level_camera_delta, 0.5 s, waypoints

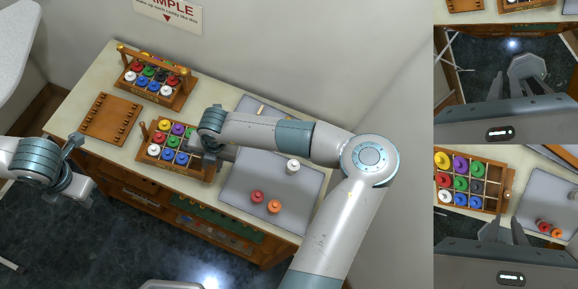R 19 968 387, 0 100 1, 97 0 -24, 30. L -301 839 238, 0 100 0, 96 0 -29, 17. Base. Camera 1087, 3 90 43, 100 -3 0

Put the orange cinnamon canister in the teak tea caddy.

R687516402499500499500 L501500500500500500500 B500500500
